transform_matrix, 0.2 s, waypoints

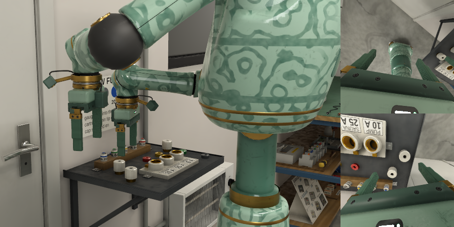R 381 -156 997, 0 0 -100, 0 100 0, 110. L 387 143 1096, 0 0 -100, 0 -100 0, 110. Base. Camera -5 1125 1369, 19 -96 -20, -98 -20 1
right matrix: -1.000 0.001 0.000 0.381 0.001 1.000 0.000 -0.156 0.000 0.000 -1.000 0.997; gripper: 0.110
left matrix: 1.000 0.001 -0.001 0.387 0.001 -1.000 0.000 0.143 -0.001 0.000 -1.000 1.096; gripper: 0.110
base: 0.000 0.000 0.000

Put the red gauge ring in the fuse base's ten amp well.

right matrix: -1.000 0.029 0.001 0.379 0.029 1.000 -0.009 -0.190 -0.001 -0.009 -1.000 0.991; gripper: 0.076
left matrix: 1.000 0.002 -0.001 0.387 0.002 -1.000 0.000 0.143 -0.001 0.000 -1.000 1.096
